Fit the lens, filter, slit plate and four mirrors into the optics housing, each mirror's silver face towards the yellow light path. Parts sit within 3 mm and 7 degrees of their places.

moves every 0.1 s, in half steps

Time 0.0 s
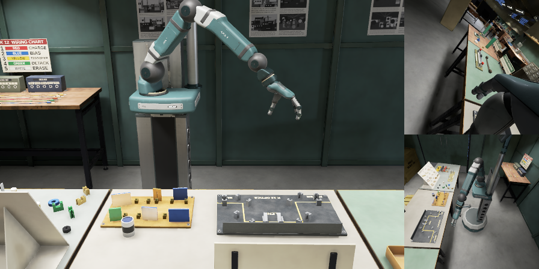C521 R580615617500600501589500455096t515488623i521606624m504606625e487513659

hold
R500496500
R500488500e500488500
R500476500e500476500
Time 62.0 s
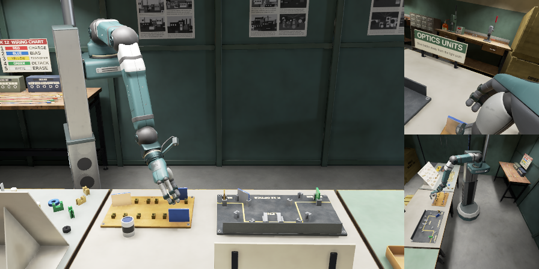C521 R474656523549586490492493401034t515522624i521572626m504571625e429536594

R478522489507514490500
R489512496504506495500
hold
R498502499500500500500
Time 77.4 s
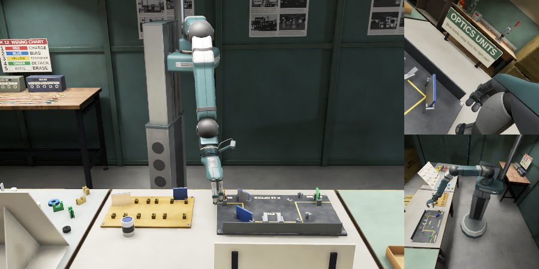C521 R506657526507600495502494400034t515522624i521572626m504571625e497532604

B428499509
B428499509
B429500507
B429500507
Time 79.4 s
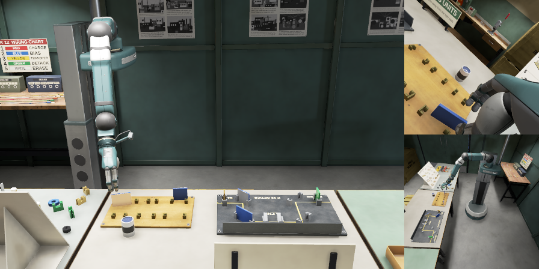C521 R418657549507600495510494401034t515522624i521572626m504571625e399532627

hold
R510504498500498500500t500506500i500494500m500495500
R517510496
R522520496500498500500i500494500m500495500
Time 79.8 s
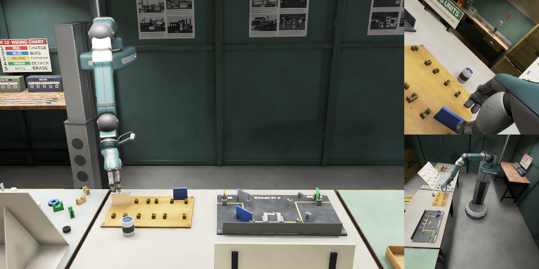C521 R421659549508600495511494401024t515527624i521566626m504567625e400534627

R520530497500498500500t500505500i500494500m500495500
R512536497i500494500m500495500
R504536499t500504500i500494500m500495500
R500528500t500504500i500494500m500495500
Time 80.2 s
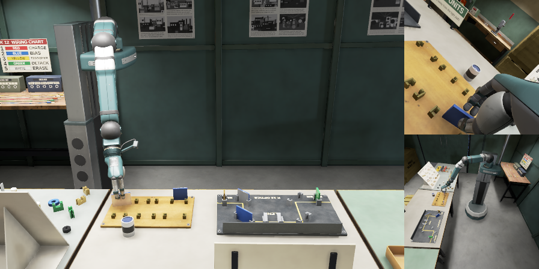C521 R423665548508600496512495401015t516531624i521560626m504561625e401542628

R500516502t500505500i500494500m500495500
R500506502t499505500i500493500m500495500
R500502500t499505500i500494500m500495500
Rt500505500m500495500
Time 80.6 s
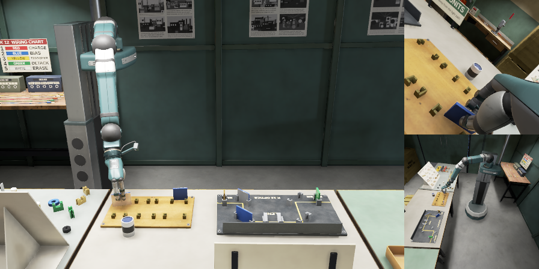C521 R423668548508600495512494401003t515536625i522553627m504555626e401545628

Rt500502499i499496498m500499499
R500502500500500500500t501506498i499494498m500499499
Rt501510496i499493497m500498498
R500498500t501510497
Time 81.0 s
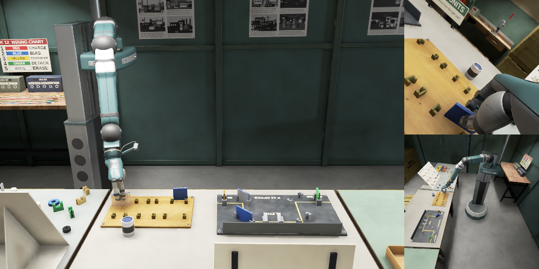C521 R423668548508600495512494401002t515536624i521552626m504555625e401545628

R500486500t501509497
R500468500
R500442500
R500424502
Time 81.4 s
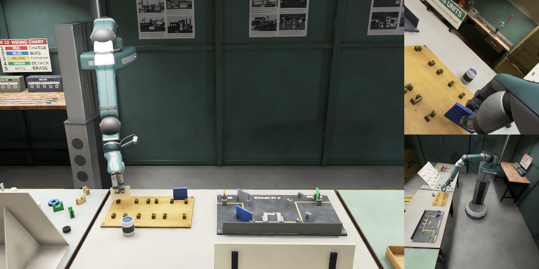C521 R423658548508600495512494401002t515536624i521552626m504555625e401537627

R507426511500498500500
R514442521
R524468537500496500500
R536488553500492500500
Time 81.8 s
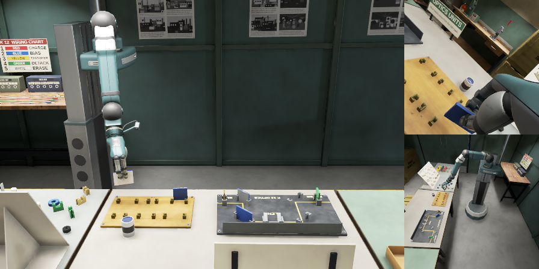C521 R427648555508600495515494401002t515536624i521552626m504555625e403523628

R545498571502490500500
R552500582502488500500
R555500587502486500500
R558500588502486500500
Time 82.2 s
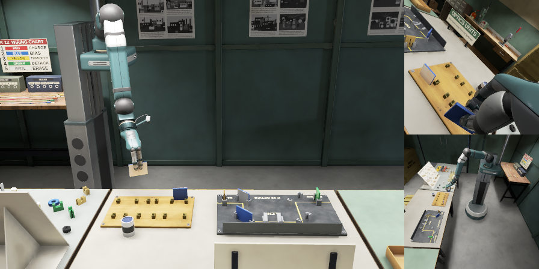C521 R438648573509600496524494403002t515536624i521552626m504555625e410516632

R558500588502486500500
R558500588502484500500
R558500588500484500500
R558502588502482500500
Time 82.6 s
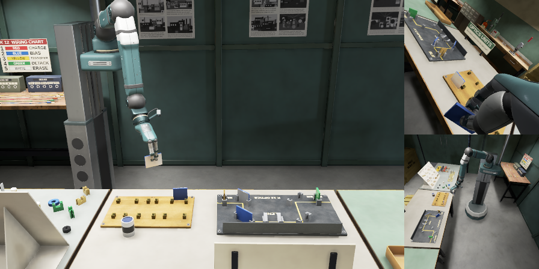C521 R450648592510599498536495407002t515536624i521552626m504555625e420512637

R560502588502482500500
R560500588501482498500
R558498590501480498500
R558500590502480500500
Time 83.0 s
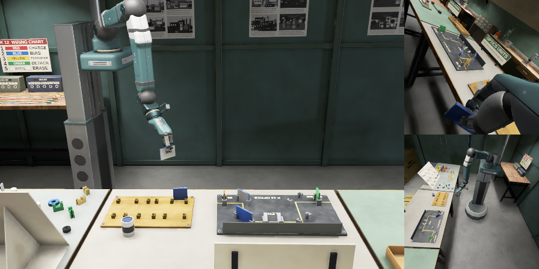C521 R462648611511599500549495413002t515536624i521552626m504555625e430510644

R558500588502478500500
R558500590502478500500
R558500590502478500500
R558500590502478500500
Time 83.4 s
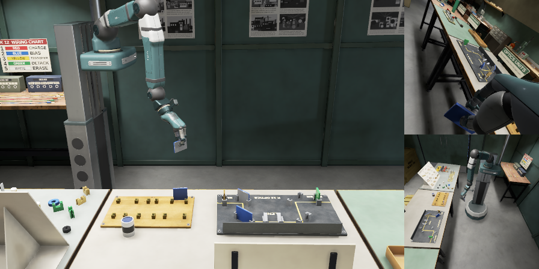C521 R474648630510599503563496423002t515536624i521552626m504555625e441510653

R558500590501478498500
R558500590501476498500
R558500590502476500500
R556500591502476500500
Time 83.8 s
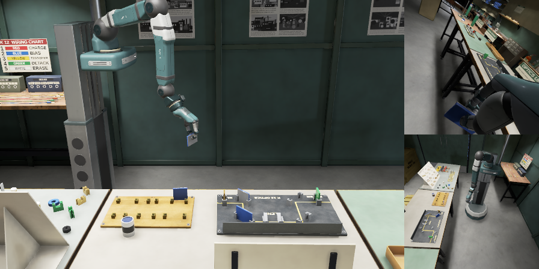C521 R487648650510599505576496435002t515536624i521552626m504555625e451510665

R556500591502476500500
R558500590502476500500
R558500590502478500500
R556498591502478500500
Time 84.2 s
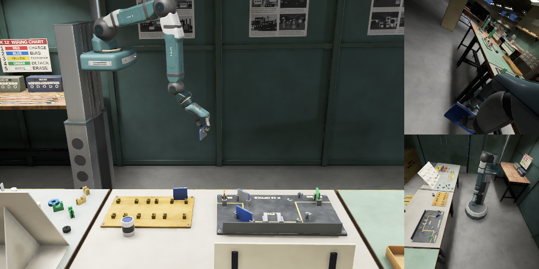C521 R499648669509599508586496449002t515536624i521552626m504555625e458510678

R554498591502478500500
R557500593502478500500
R557500593502478500500
R556500591502480500500
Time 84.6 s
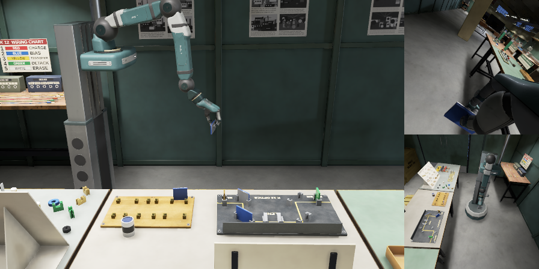C521 R511648689507599510593497464002t515537624i521552626m504555625e463510692

R554500591502480500500
R554498591502480500500
R556498589502482500500
R553498586502482500500
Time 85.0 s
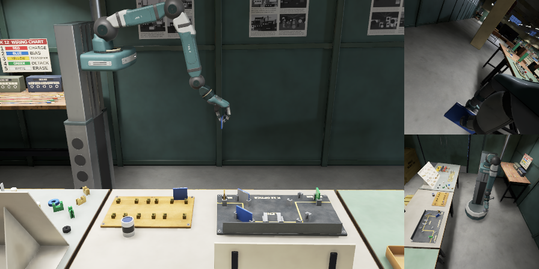C521 R523648708506599512598497478002t515537624i521552626m504555625e466513704

R545498577502486500500
R537500563502488500500
R525500543
R515498527500496500500
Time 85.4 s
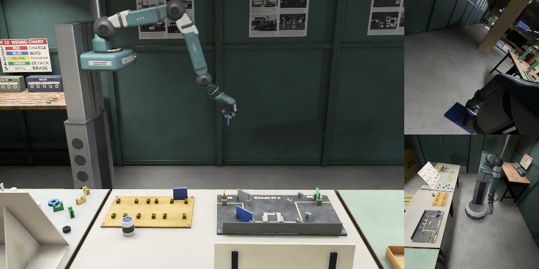C521 R530648720505599513599497485002t515537624i521552626m504555625e467515712

hold
R501500504
R500500502500500498500
hold
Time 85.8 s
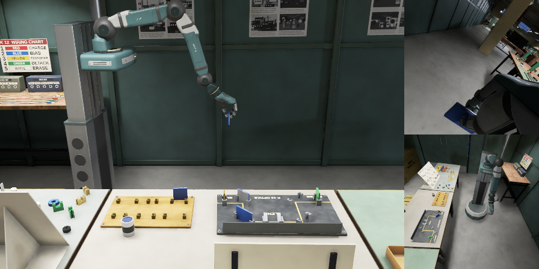C521 R531648721505599513599497487002t515537624i521552626m504555625e467516713

R500500500500500500500
hold
B504500495
B513500487
B523500477
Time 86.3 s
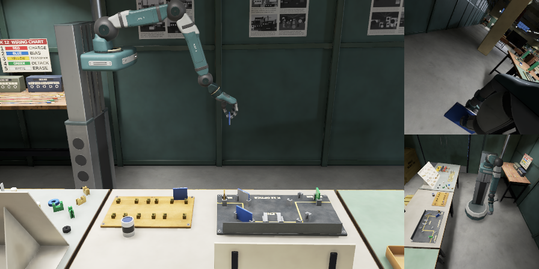C521 R533648718505599512599497485002t515536624i521552626m504555625e469516711

R503502497 B532499468
B539498459
R501500497 B547498453
B553498448
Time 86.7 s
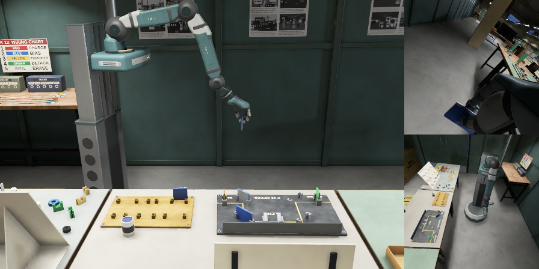C521 R549648694507599512596497473002t515537624i521552626m504555625e485515696

B558497442
B563496436
B566496434
B568496434
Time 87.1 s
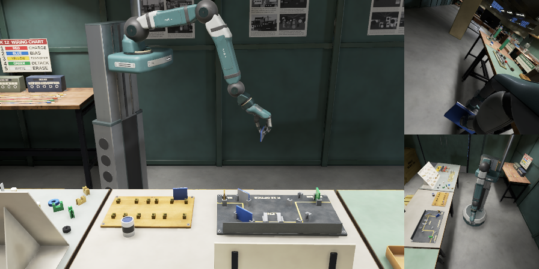C521 R569648653509599510589497455002t515537624i521552626m504555625e506515667

R499500498 B568496433
B567496433
B565496435
B562496438
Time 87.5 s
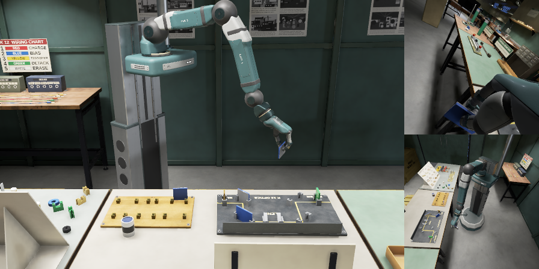C521 R581648605510599508578497438002t515537624i521552626m504555625e522516632

B557496443
B552497450
B545497457
R499498502 B537498464
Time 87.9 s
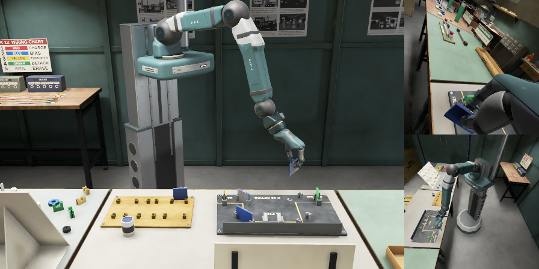C521 R583648567512599507567497426002t515537624i521552626m504555625e530516603

B529498473
B520499482
R498498503 B511499490
R500498504
